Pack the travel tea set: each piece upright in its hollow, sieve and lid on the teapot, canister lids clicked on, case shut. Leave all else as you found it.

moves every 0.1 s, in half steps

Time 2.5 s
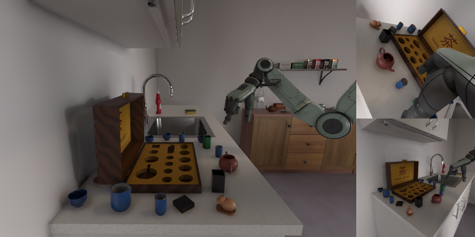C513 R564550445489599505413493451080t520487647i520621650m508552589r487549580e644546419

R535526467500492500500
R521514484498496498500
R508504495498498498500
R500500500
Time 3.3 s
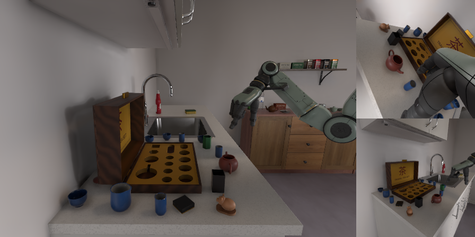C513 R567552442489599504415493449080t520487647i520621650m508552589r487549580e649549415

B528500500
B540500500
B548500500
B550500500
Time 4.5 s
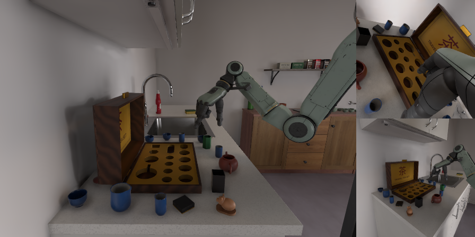C513 R531552443489599504415493449080t520487647i520621650m508552589r487549580e612549416

hold
hold
hold
hold
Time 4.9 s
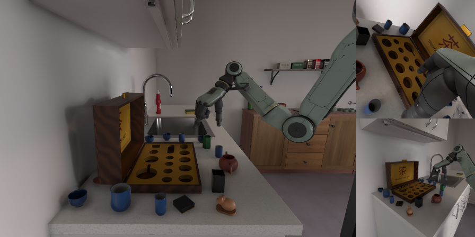C513 R530553443489599504415493449080t520487647i520621650m508552589r487549580e612549416

R509504485500500498500t500502500i500499500
R515510467t500505501i500495500
R525516444498498496500t500508501i500493500
R536522427497496492500t500508501i500495499
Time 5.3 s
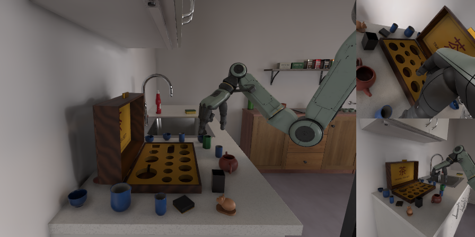C513 R534555434492600503415495448070t520493649i520612652m508552589r487549580e615551412

R541526418497496492500t500506500
R543526414497498492500t500505500i500501499
R541526416497498492500t500505500i499500500
R536526427495498492500i500497500r500500499
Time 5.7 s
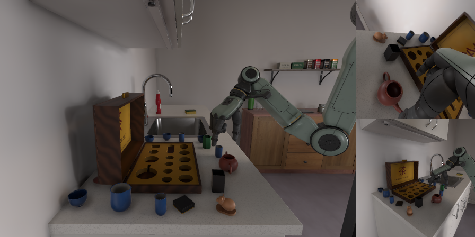C513 R544561415498600501416499446062t520500649i520611650m508552589r487549580e626554400

R522530454495498494500t500510501i500488501m500500497r500500497
R508530479t500501500i500501500m500501500r500500499
R501518494i500503500r500500501
R500506500i500506499m500500502
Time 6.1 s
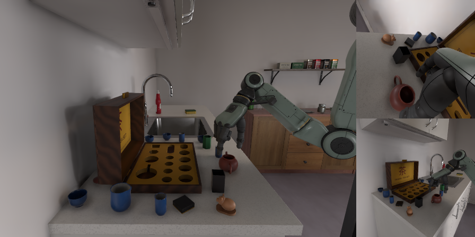C513 R546566411500600500416500446059t520503649i520609651m508553589r487548579e632555396

Rr500500501
hold
R500502500
R500516500
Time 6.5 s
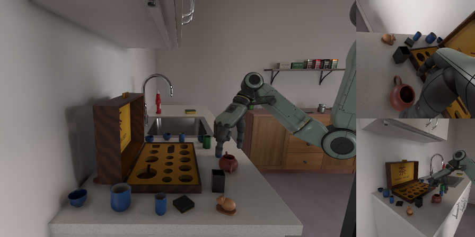C513 R546567411499600500416499446060t520502649i520610650m508552590r487549580e632555396

R500534500
R500546500
R500550500
R500540500
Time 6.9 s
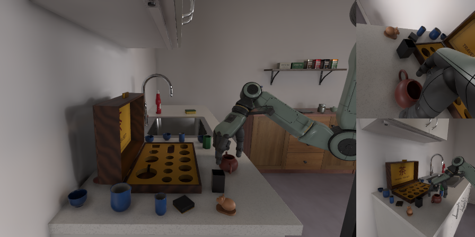C513 R546577411500600500416500446060t520502649i520610650m508552590r487549580e636555394

R500528500
R500514500
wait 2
Rt500503500i500496500
Rt500507500i500493500
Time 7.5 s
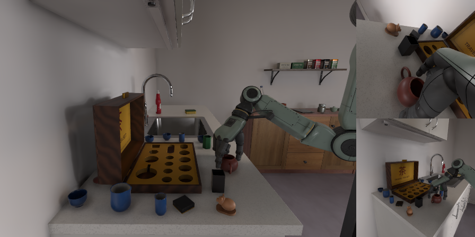C513 R546579411500600500416499446059t520502649i520609650m508552590r487549580e638555393

Rt500510500i500490500
Rt500511500i500489500
Rt500511500i500489500
Rt500510500i500495500
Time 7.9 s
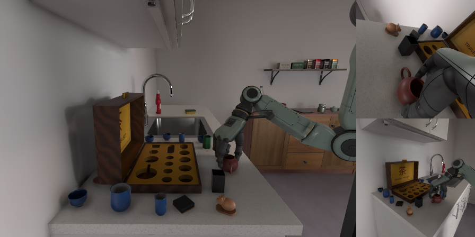C513 R546579411500600500416499446043t520513649i520598650m508552590r487549580e638555393

Rt500503500i500495500m500500499r500500499
Rt500512499i501486499m500500497r500500497
Rt501522497i503475496m500500496r500500496
Rt501525497i503474496m500500496
Rt502527496i503472495m500500496r500500496
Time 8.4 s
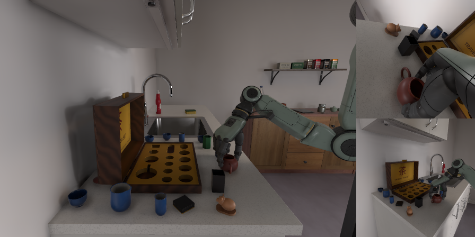C513 R546579411500600500416499446041t520514649i520596650m508552586r487549576e638555393

Rm500500496
Rm500500496r500500497
Rm500500496r500501497
hold
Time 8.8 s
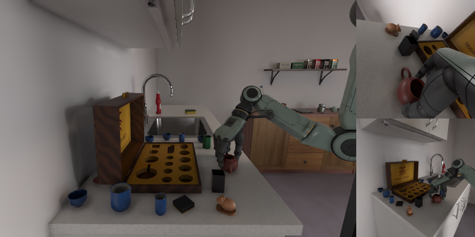C513 R546579411500600500416500446041t520514649i519596650m508552582r487549573e638555393

R500492500500504500500m500500496r500501497
R498478500500508500500
R496472502500516500500t501527496m500501497r500501497
R495480506500526500500
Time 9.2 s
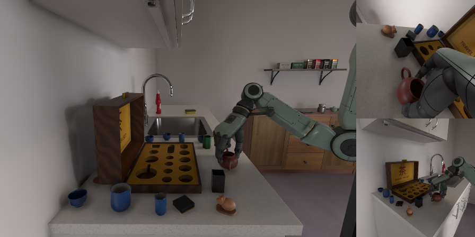C513 R545575411500600500412500452041t520514649i519596650m508553577r487550569e637555393

R493490507500534500500
R493494507500536500500m500501499r499501499
R493496507500536500500
R493498507500538500500
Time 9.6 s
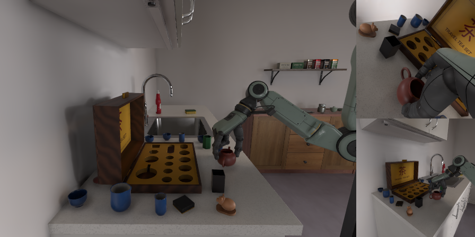C513 R544574413500600499403500477042t520514649i519596650m508554576r486551568e641555391

R493496509500538502500
R493496509500536502500
R493496507500536500500
R491496507502536500500
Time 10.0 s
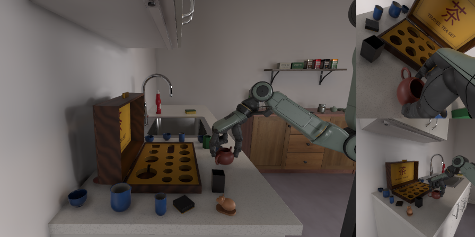C513 R542573414500600499400500506042t520514649i519596650m508554575r486551567e644555390

R491496507502536500500
R493498507500536500500
R493496507500536500500
R493496507500536500500
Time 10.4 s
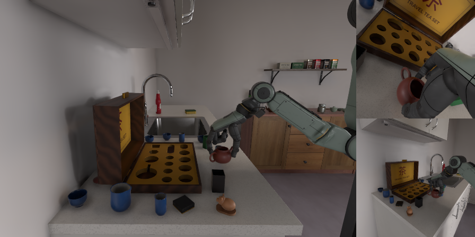C513 R540573416500600499406500533042t520514649i519596650m508554575r486551567e644555391

R493496507500536500500
R493498507500536500500
R491496507500536500500
R493496509500536500500
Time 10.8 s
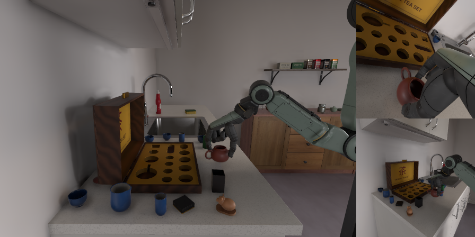C513 R538572418499600499419500558042t520514649i519596650m508554575r486551567e641555392

R491496509500536500500
R493498507502536500500
R493498507502536500500
R493502507500536500500
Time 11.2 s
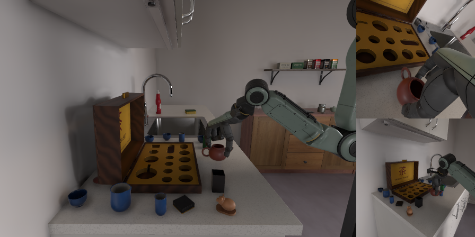C513 R537571419499600500438499579042t520514649i519596650m508554575r486551567e635555393

R493512507500530500500
R494524505500518500500
R498524502500508498500
hold
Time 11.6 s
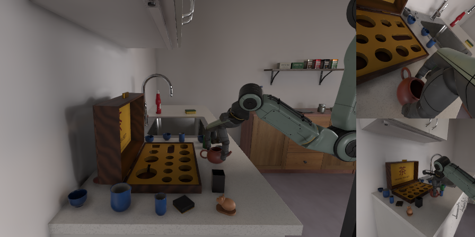C513 R535576420499600500451500587042t520514649i519596650m508554575r486551567e632555393

R502502500500500500500
hold
R500500500
R498502500
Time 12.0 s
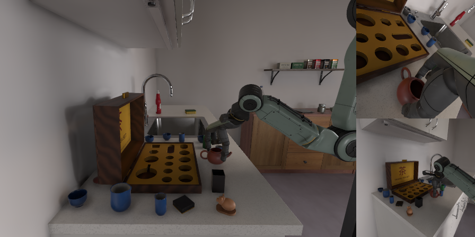C513 R535576420499600500452500587042t520514649i519596650m508554575r486551567e632555393

R496510500502500500500
R496514500
R498514500
R498510500500500498500
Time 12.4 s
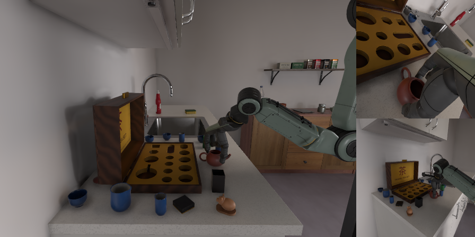C513 R535579421499600501452499587042t520514649i519596650m508554575r486551567e633555392

R500504500
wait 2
R500502500t500514499i502486499
Rt500501500i500499500
Rt500499500i500501500
hold
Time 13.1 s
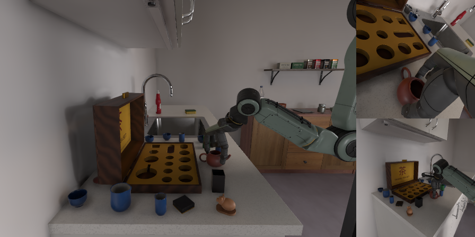C513 R535579421500600500452500588045t520512649i519599650m508554575r486551567e632555392

Rt500499500i500501500
hold
Rt500495500i500505500m500500501r500500501
Rt500492500i500509500m500499506r500498505
Rm500499507r501497508
Rt500497500i500504500m500500507r501497508
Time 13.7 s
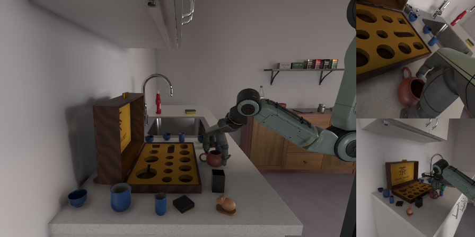C513 R535579421500600500452500587056t520505649i519607650m508553580r486549572e632555392

Rm500500507r500499507
Rt500501500i500499500m500500506
R500494500m500499505
R500480500r500500501
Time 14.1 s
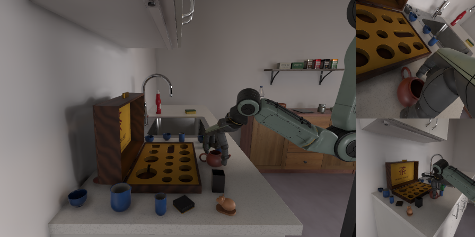C513 R535579421500600500452500587056t519505649i519607650m508553588r486548579e632555392

R500472500
R500470500m500500501
R500468500500498500500t500497500i500503500
R500466500500492500500r500500501
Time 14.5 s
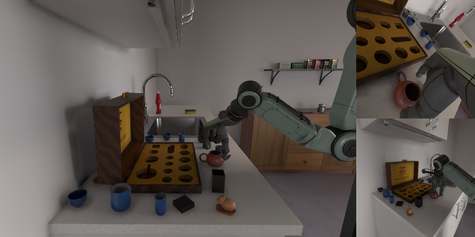C513 R535572421500600501451499587056t519505649i519607650m508552590r486548579e630555393

R500470500500484500500
R500480500500472500500
R500490500500464500500
R502494500500464500500
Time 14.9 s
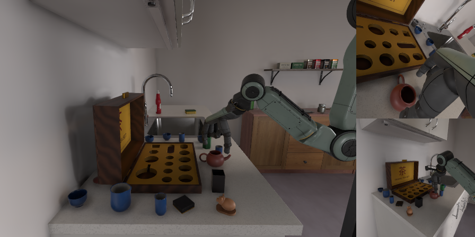C513 R535568420500600501435499576059t519503649i519610650m508553590r486548580e631555393

R500494500500464500500
R500494500500464500500
R500496500500464500500
R500496500500464500500
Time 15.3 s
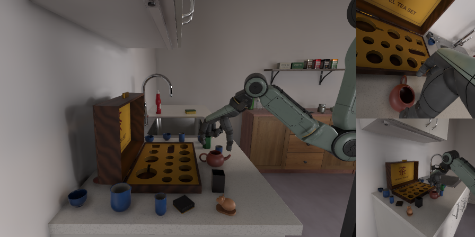C513 R535566421500600501416500555059t519503649i519610650m508553590r486548580e634555393

R502494500498464500500
R502494500498464500500
R500494500500464500500
R500494500500464500500
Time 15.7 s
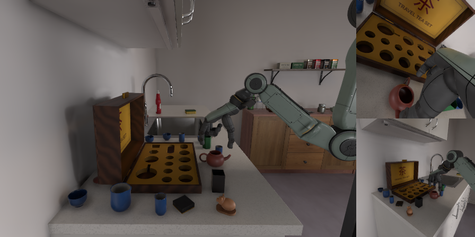C513 R535565420500600501404500529059t519503649i519610650m508553590r486548580e633555394

R500496500500464500500
R500496502498464500500
R500494502498464500500
R500494500500464500500
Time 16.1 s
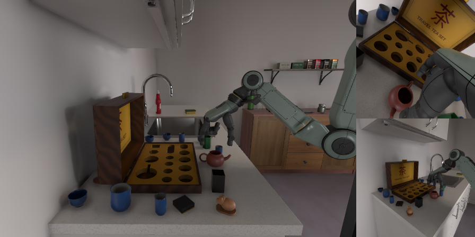C513 R535564421500600500400500505059t519503649i519610650m508553590r486548580e630555396

R500496500500464500500
R500496500500464500500
R500504500500468500500
R500518500498478498500
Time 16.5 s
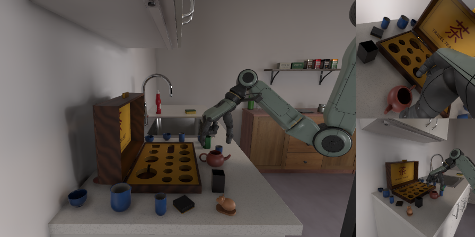C513 R535564420499600501403500474059t519503649i519610650m508553590r486548580e626554399

R500520500498488498500
R500510500500496500500
hold
hold
